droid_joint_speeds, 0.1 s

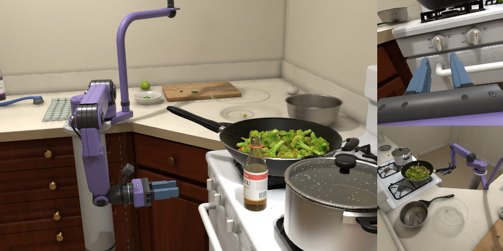R joints 15 35 84 115 84 88 -19, 426 -57 859, 70 72 0, 72 -70 0, 37. Camera 1167 -988 1463, -56 77 -32, 81 58 -3

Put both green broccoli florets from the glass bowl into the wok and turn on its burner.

[-0.12, -0.02, 0.00, 0.00, 0.13, 0.05, 0.00, 0.61]
